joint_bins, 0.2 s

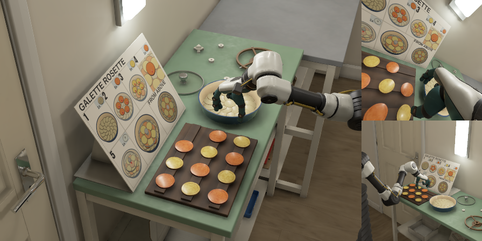R joints 13 27 104 0 -92 47, 464 -436 128, -1 0 -100, 68 -74 -1, 68, tips 15 6 124, 23 89 125, 6 88 125, -10 40 66, -21 39 60. Torso joints 430. Base. Camera 694 721 1033, -6 -78 -63, -100 7 0

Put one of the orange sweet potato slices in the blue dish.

131 121 102 121 152 126 155 128 135 128 127 126 128 128 125 128 128 128 128 128 128 127 128 128 128 128
